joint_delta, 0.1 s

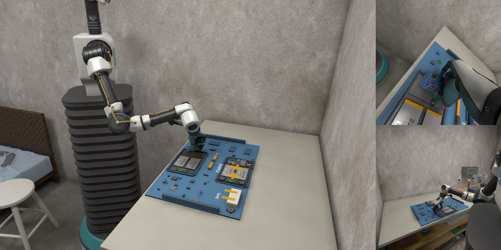R joints 12 29 92 60 -84 -57, 450 -310 35, 1 0 -100, 50 87 0, 30, tips 16 16 110, 16 77 109, 6 45 63, -10 43 56, -22 41 51. Torso joints 458. Base. Camera 225 -1459 682, 15 90 -40, 99 -16 0

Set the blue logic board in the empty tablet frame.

R458540522541525501485t501505499i501495499m500500500r500500500l500500499 B500500500
